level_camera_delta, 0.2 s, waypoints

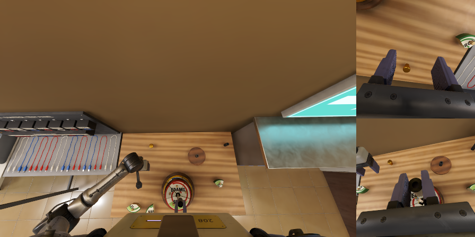R 10 623 -164, 0 50 87, 100 0 0, 22. L -220 794 -18, 1 99 -16, -100 0 -4, 64. Base. Head 0 69. Camera 1879, 0 93 36, 100 0 0

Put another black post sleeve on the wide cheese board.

R489504487500500500478 L500500500 B500500500 E499500
